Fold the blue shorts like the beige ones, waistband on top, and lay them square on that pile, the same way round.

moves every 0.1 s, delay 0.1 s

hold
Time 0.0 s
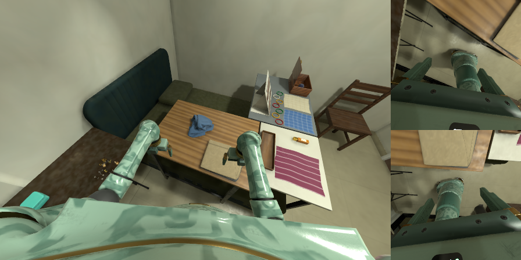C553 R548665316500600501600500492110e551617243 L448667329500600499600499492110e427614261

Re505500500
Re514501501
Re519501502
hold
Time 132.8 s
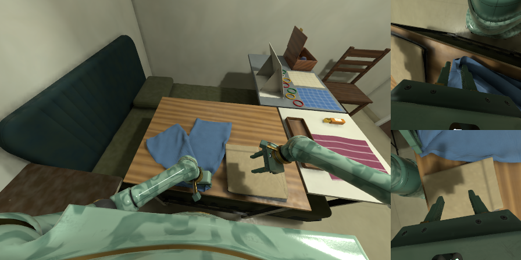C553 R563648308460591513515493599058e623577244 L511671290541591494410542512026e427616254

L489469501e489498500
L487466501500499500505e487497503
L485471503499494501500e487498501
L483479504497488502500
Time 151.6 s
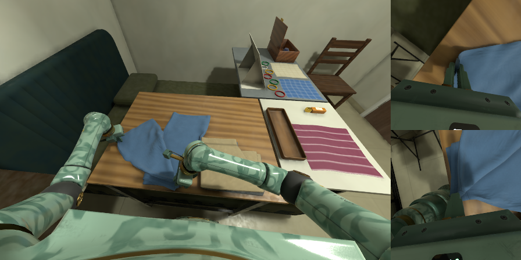C553 R476642289457590494508510599000e568601272 L390659346491598519593501538009e402605263

R500500500e501515513 Le498521502
Re500515513 Le498521502
Re500515513 Le498521503
Re499514514 L500500499e498521503
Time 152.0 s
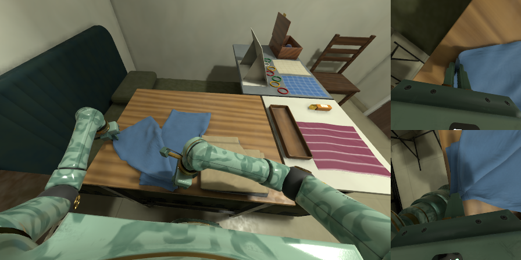C553 R476633286457590494508510599000e568599274 L389650343491598519593501538009e401605261

Re499513513 Le498519504
R500500499500500500500e499510511 Le499516504
Re499508509 L500500500e499512504
Re499506507 Le500510503
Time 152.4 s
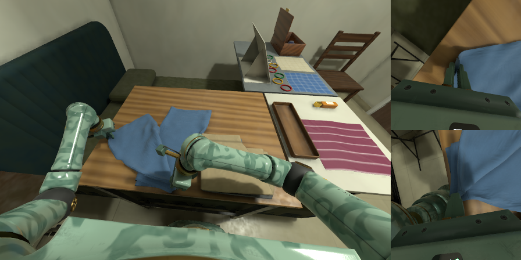C553 R476625283457590494508510599000e567596276 L389641340491598519592501538009e400605259

R500501500
Re500503503 L500501499e500505501
hold
hold
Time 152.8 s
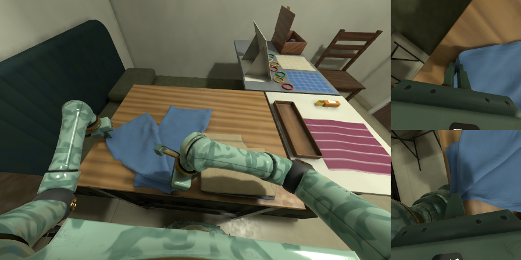C553 R475622281457590494508510599000e567595278 L389638338491598519592501538009e400605259

hold
hold
R496501499501500502500 L501500500
R490503499501500503500
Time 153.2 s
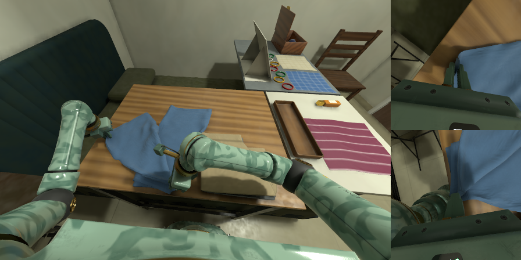C553 R475622281457590494508510599000e567595277 L389638338491598519592501538009e400605259

R485506498502501505500
R482509497503501507500
R483511498504501508500
R486512499504501507500
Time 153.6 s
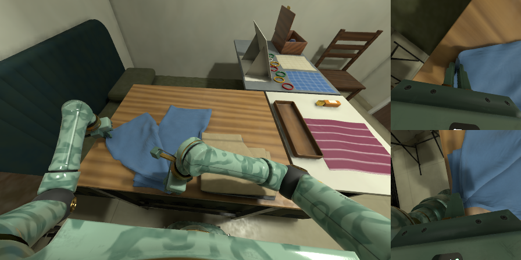C553 R470624281451587497508508599000e564599273 L389638338491598519593501538009e400605259

R489514499502501504500
R492516499
R494518498
R496519499
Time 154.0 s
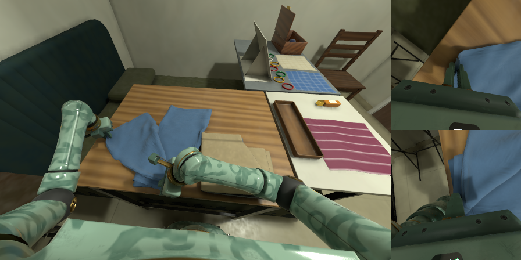C553 R464632280446584500508505600000e562604267 L389638338491598519592501538009e400605259

R498516499
R500512500
R500507500
hold
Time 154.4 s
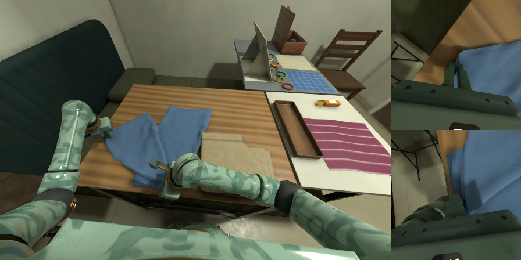C553 R463637280445584500508505600000e562606265 L389638338491598519592501538009e400605259

hold
L499492500501501501500
L500483500502502501500
L500474500503503501500
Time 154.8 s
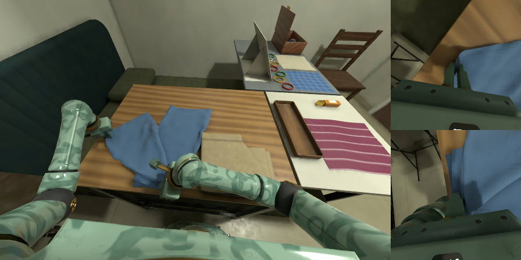C553 R463638280445584500508505600000e562606265 L389637338490598519593502537009e400605259

L501469500504504501500
L501464501505504502500
L502461501505504502500
L503460501506505502500
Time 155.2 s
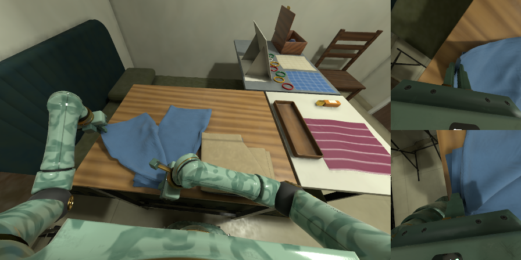C553 R463638280445584500508505600000e562606265 L389624338490596526595501533009e398603260

L505459502507505502500e485488504
L508458504508505502500e471478501
L511458505509505502500e468474501
L514459505509506501500e479479505
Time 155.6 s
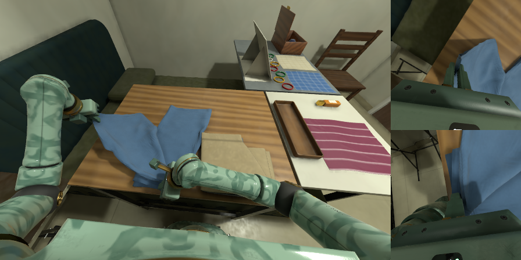C553 R463638280445584500508505600000e562606265 L391607340488592536597502526009e391598261

L517461506509506501500e484480508
L518465507508505501500e485479508
L519470508508505501500
L522473509507506500500
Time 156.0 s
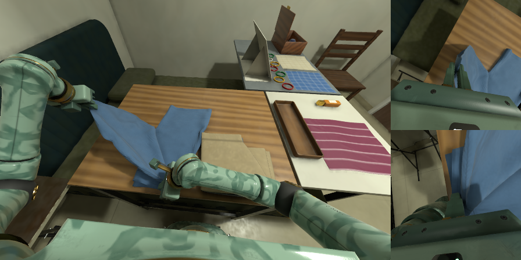C553 R463638280445584500508505600000e562606265 L398590342489587549598502519009e382588264

L525476509507506500500
L529477511506505499500e509495519
L533479513506506499500e514496523
L537480515506506499500e517497525
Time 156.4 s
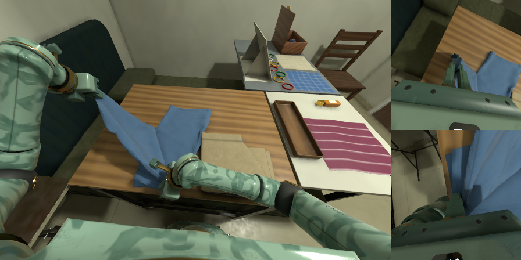C553 R463638280445584500508505600000e562606265 L409580346494581558599500511009e384585271

L539482515506506499500e521498525
L539483516506506499500e525500524
L540486516506506499500e528502522
L540489516506505499500e529504519
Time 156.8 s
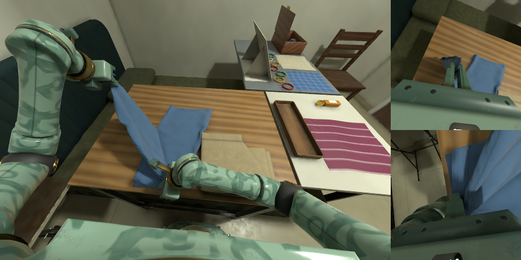C553 R463638280445584500508505600000e562606265 L425572353500576565600499502009e392583281

L539492515506505499500e529505516
L538496515504506499500e528505514
L537500514502506499500
L538504514501506498500
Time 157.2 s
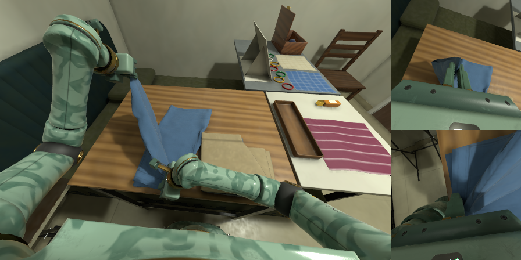C553 R463638280445584500508505600000e562606265 L442569360506572570600498494009e405585289

L538506514501505498500
L538508515500505498500
L539510515500506498500
L538512514500506498500
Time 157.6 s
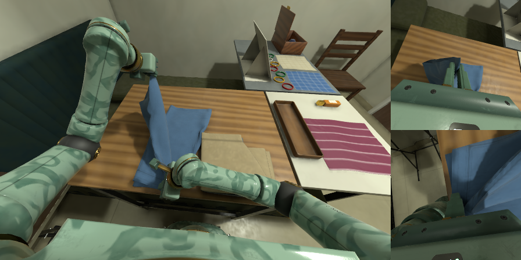C553 R463638280445584500508505600000e562606265 L460572367514571569599495485009e418585294

L536513514500505498500e526505503
L534514513500505498500e525505502
L534515513500505498500
L531516512500505499500
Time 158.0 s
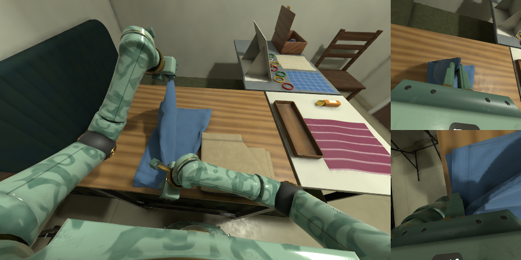C553 R463637280445584500508505600000e562606265 L476578373521571567597493477009e428586296

L529519511500505499500
L528522511500504499500
L528526511499504500500
L526529510499504500500
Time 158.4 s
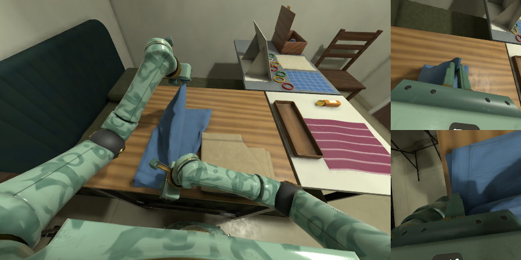C553 R463637280445584500508505600000e562606265 L487585378525571565596492472009e433585297

L525532510499504500500
L523534509499503500500
L522534508500503500500
L520535507500504500500
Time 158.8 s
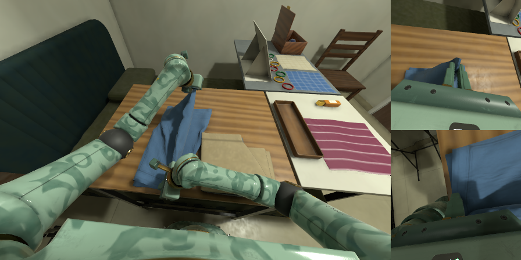C553 R463637280445584500508505600000e562606265 L498599382528573563594492467009e439585297

L517535506499504500500
L515535505499503500500
L513536505499502501500
L512535504500502501500
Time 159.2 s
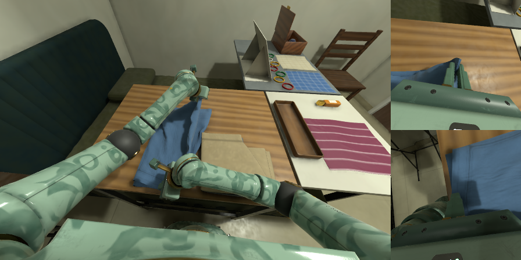C553 R463637280445584500508505600000e562606265 L506614385531573560592492462009e444585296

L510532503500502500500
L507526502500502500500
L504519501
L502510500
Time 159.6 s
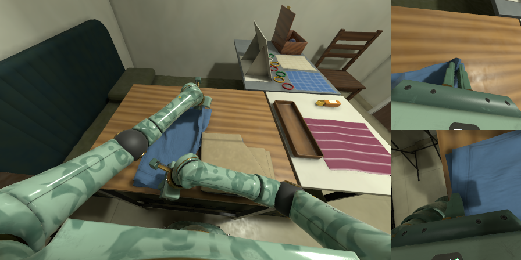C553 R463637280445584500508505600000e562606265 L511628387532574559591493459009e451585295

hold
hold
hold
hold
L502503501
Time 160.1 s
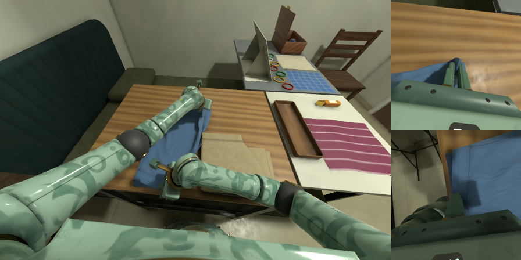C553 R463637280445584500508505600000e562606265 L511630387532574559591493459009e451585295

L505507501
L507508501
L505508501500500500531
L503505501
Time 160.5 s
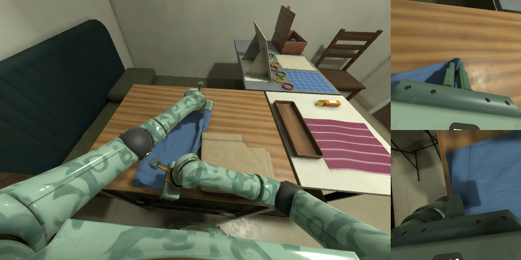C553 R463637280445584500508505600000e562606265 L513633387532574559591493459012e453583296

hold
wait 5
L500500500
hold
hold
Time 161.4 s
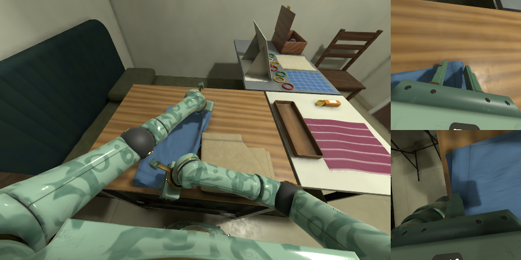C553 R463637280445584500508505600000e562606265 L513634387532574559591493459040e455582296

R502496500 L500489499
R504489500 L500478497500500500505
R506481500 L498468494
R507477500500500500510 L497464491500501501500e486502502
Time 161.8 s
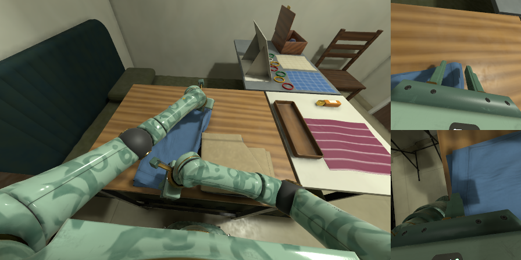C553 R464635280445584500508505600000e563605266 L513628386532574559591493459045e453583296

R508479500500500499507 L495468488499504502500
R510483501501500498508e504494507 L492475484498507503504
R511486502501500497500e504494507 L484482480497510505500
R512487502501500497512 L476484477497512506500
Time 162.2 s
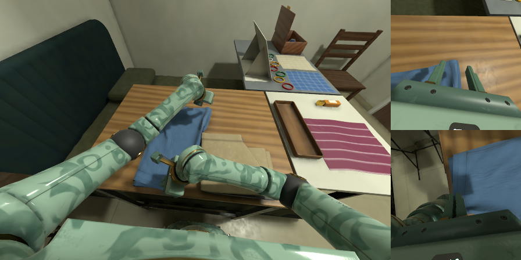C553 R468626281447585501509504600010e565602269 L511616381534576555588495453049e447585296

R512488502501500497500 L468486473497513506500
R512489502501500496506 L462487470497513506503
R512490503501500496500 L458489467497512506500
R512492503500499496505 L455491466497512506500
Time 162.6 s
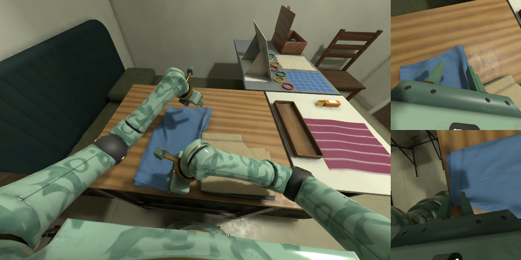C553 R474621282452588503509502600022e568598274 L494609367536581545577501436052e428590293

R513493502500499497500 L454493465496513506500
R512493502501500497506 L455495465496513506503
R512494502501500496500 L457497465496513506500
R512495503501500496504 L459498466496513506500
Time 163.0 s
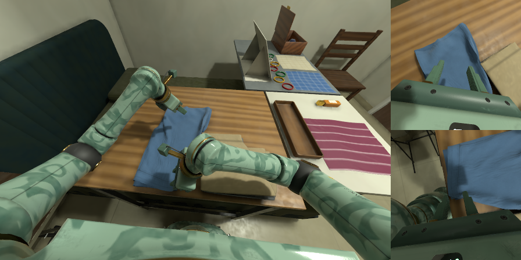C553 R480618283456590503508501600033e571594278 L475606353537586535564504423055e409590287

R511495503501500497500 L462500466496514506500
R510495502500500497505 L465501467497515506500
R510496501500500497500 L466501466497515505500
R510496501500500497504 L466501466497515505503
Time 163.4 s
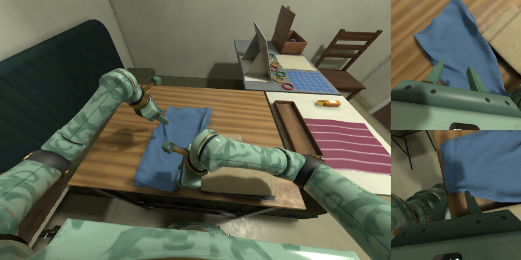C553 R483616284460592503508500600042e573591279 L462606341536590526549506413055e397588281

R510496501 L467502466497515505500e468489478
R509496502499500498504 L467502466496516505500e470489476
R510497502499500497500 L467503465496516505500e471486475
R510497502500500497505 L467503465497515505500e471483472
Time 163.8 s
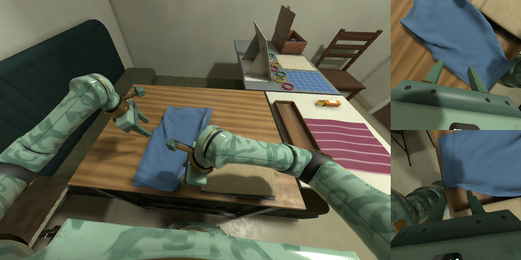C553 R488615285463593503509500600050e575588281 L447607326534593515528505404058e383583271

R509498501500500497500 L467504464497515505500e472482471
R508497501500500497504 L468504464497515504503e474480470
R508498502500500497500 L470504466497514504500e476478470
R508499502 L473504469497513504500e480477473
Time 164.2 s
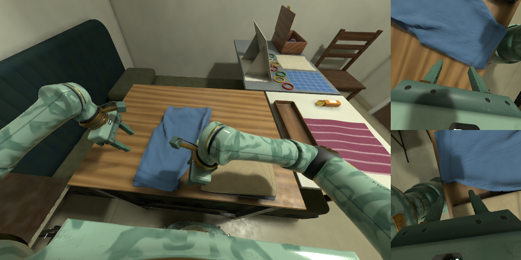C553 R492613286467594503509500600059e578585283 L434608311530595505506503400061e371575258

R506500501500500498500 L478504474497511504500e485480479
R504500500 L484503481498508503500
L491502490499504501500
hold
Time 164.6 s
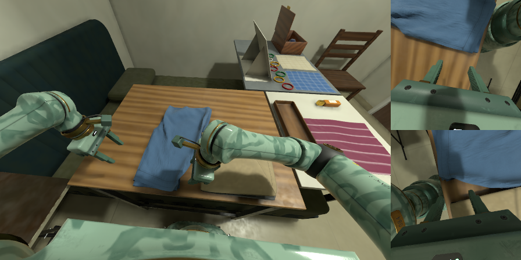C553 R494614286469595503509500600059e579584283 L425610302526597499492501400061e364567249

hold
hold
hold
Re499502496 L500500500
Re500501493 Le502500499
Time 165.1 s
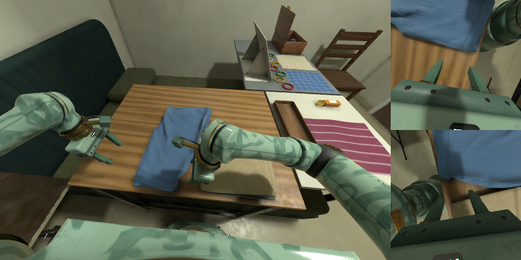C553 R494614286469595503509500600059e579584283 L425610301526596498492500400061e364566248

R501500500e501498492 Le503500498
R501501500e501496491 L500501499e504500497
Re501496488 Le505499496
Re500494487 Le505497495
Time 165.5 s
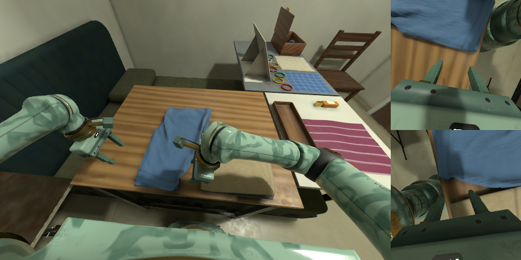C553 R494617288469595503509500600059e579586282 L425613303526596498492500400061e365569248

Re500493486 Le506497495
Re500492485 Le507497495
R500500500500500500500e500490485 L500500500e508496494
Re500489485 Le508495494
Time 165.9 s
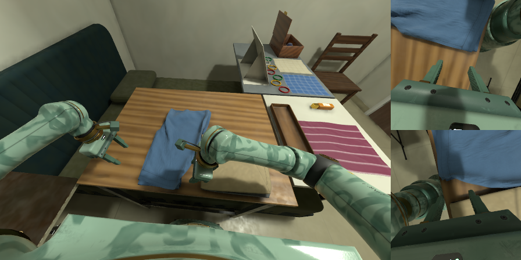C553 R494624290469595503508500600059e580591278 L425621305526596498492500400061e368575249

Re500489485 Le508494494
Re500489485 Le508494494
Re499488486 Le509494494
Re499487487 Le509494494
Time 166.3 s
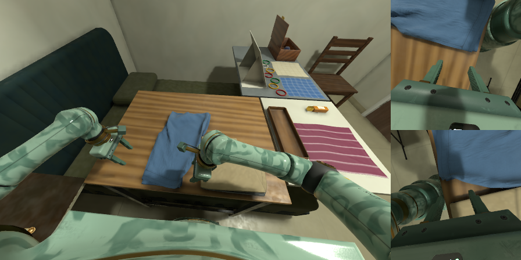C553 R494633293469595503508500600059e580595275 L426630308526596498492500400061e371582249

Re499486488 L500499500e509493494
R500500499e498486488 Le509492494
Re498486488 Le509491494
R500499499500500500500e498485489 Le509491494
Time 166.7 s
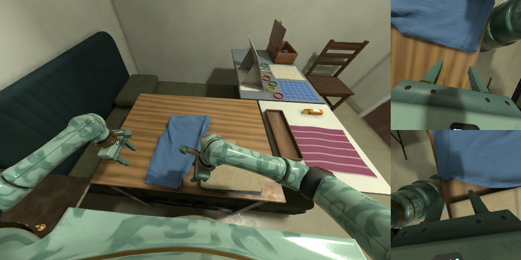C553 R495642296469595503508500600059e580598273 L426638311526596498492500400061e375588249

Re498487492 L500499500e508492495
Re498490494 Le506494497
Re499493495 L500499500e504496498
Le503497498
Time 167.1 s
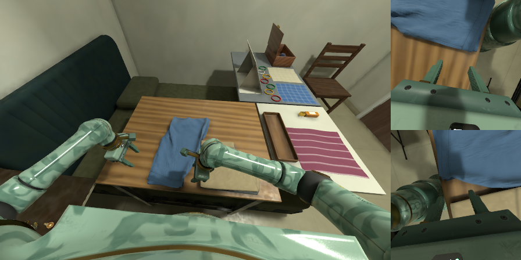C553 R495650298469595502508500600059e579600271 L426646313526596498492500400061e379592250

R500498500
hold
hold
hold
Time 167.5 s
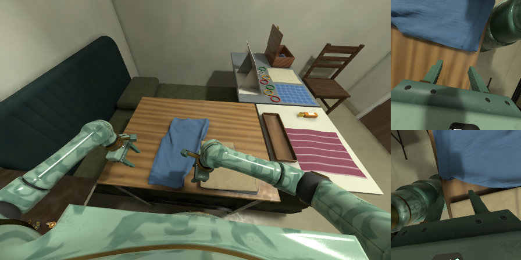C553 R495651298469595503509500600059e579600270 L426648313526596498492500400061e380593249

R493500498501500498500 L504501493501500501500
R485502495501500497497 L510504486502500502496
R476505492502500495500 L515510478503500504500
R471509491503501493496 L519514473504500505500
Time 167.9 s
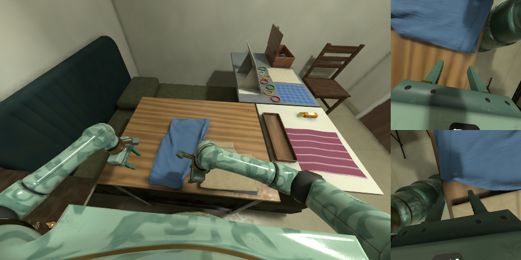C553 R491652297472596504508499600056e575601271 L429649309524597500492502400057e380593247

R471513492503501493500 L519518474504500505497
R475516493503500493497 L516520478504500505495
R481518494503500492500 L513522484504500505500e515514482
R485520496503500493500 L510524488504500505500
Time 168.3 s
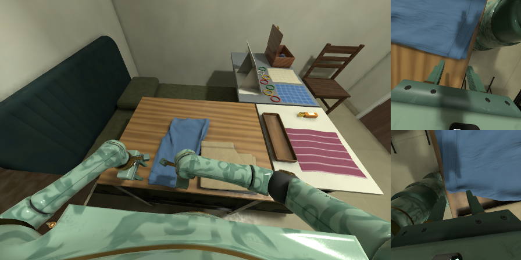C553 R479659294483598508508493599049e560603272 L436657299516598506492507401052e383598240

R490523498503500495500 L506527493503500504500
R494525500502500496500 L504527497502500503500
R497522501 L502523500
R499517500 L501517500
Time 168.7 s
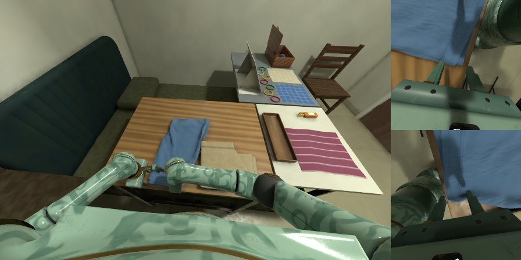C553 R475669293491599511508490599049e550604270 L439669297511599509491510401052e389603235

R500509500 L500509500
hold
hold
hold
R500504499 L501504501
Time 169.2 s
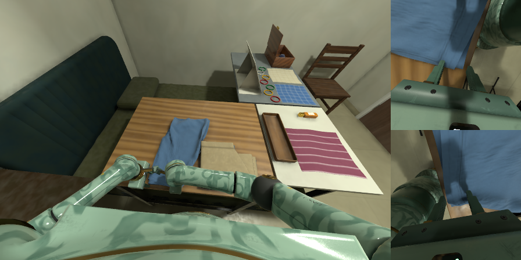C553 R475673293491599511508490599049e549605269 L439672297511599509491510401052e391604235

R500509498 L501509502
R500510498 L501510502
R500509499500500500492 L500509501500500500491
R500506500 L500505501501500500500
